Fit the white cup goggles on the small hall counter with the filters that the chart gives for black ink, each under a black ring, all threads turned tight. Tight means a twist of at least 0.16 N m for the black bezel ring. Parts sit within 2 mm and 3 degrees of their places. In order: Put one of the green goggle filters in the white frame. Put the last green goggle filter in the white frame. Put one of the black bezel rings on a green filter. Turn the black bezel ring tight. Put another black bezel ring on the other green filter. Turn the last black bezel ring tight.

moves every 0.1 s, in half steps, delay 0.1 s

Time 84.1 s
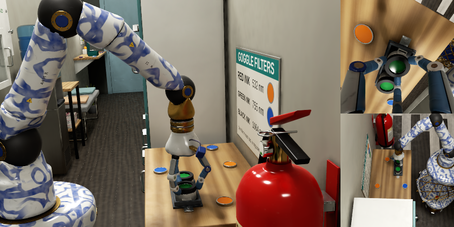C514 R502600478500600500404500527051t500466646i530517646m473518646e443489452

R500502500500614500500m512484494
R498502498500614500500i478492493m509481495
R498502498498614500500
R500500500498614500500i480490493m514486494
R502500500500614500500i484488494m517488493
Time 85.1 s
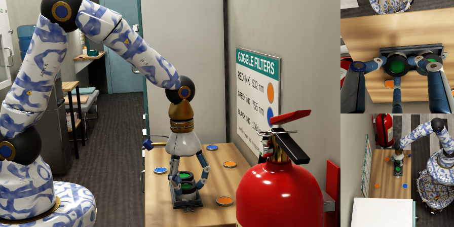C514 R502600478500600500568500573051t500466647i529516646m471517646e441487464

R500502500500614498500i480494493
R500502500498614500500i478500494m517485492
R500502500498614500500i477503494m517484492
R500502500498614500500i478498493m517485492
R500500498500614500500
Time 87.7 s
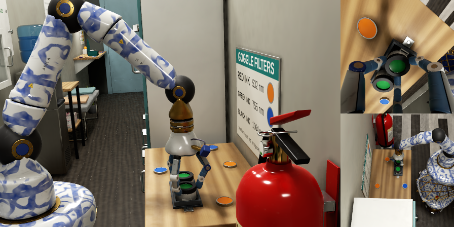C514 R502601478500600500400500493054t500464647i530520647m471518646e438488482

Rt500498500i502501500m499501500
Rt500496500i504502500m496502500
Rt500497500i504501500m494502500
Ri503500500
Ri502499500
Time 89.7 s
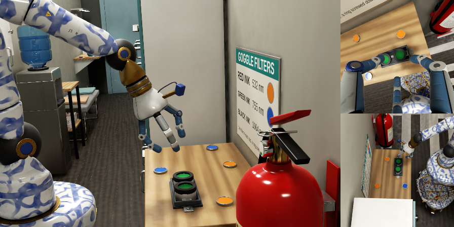C514 R495571477542591506436534432065t500460647i535521647m465520647e398479453

hold
hold
hold
hold
hold
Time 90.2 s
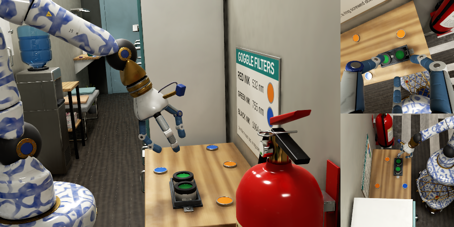C514 R495571477542591506435534432065t500460647i535521647m465520647e398479453

hold
hold
hold
hold
hold
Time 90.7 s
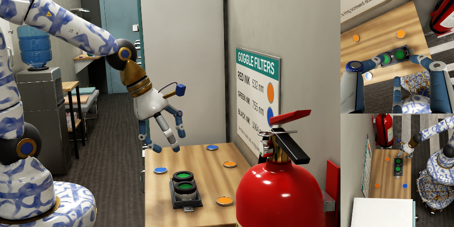C514 R495571477542591506435534432065t500460647i535521647m465520647e398479453

done
